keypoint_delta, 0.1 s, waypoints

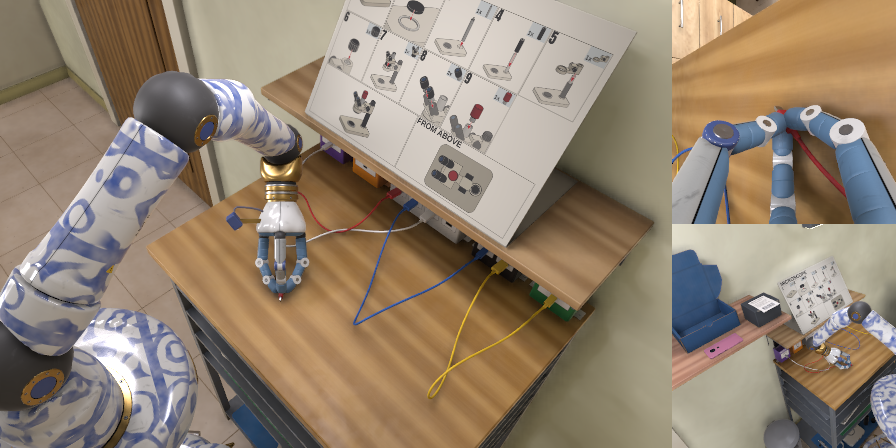R -96 778 547, 0 67 -74, -4 74 67, 0, tips 0 -6 145, 10 3 146, -8 3 146. Camera 1655, 0 75 67, 100 0 0

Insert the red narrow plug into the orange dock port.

R500482502500498498500505505t500512493i480493487m518492488
